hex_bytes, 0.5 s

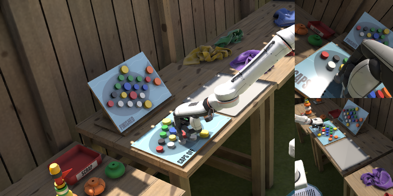R 4 899 1281, -27 96 7, -81 -27 52, 0, tips 30 62 114, 24 68 177, 9 62 106, -14 57 94, -31 55 85. Base. Camera 1764, -8 47 88, 99 16 0

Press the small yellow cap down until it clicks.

783A2394A8017ED863FFF800800800800800800800800800800800800800800800800800800
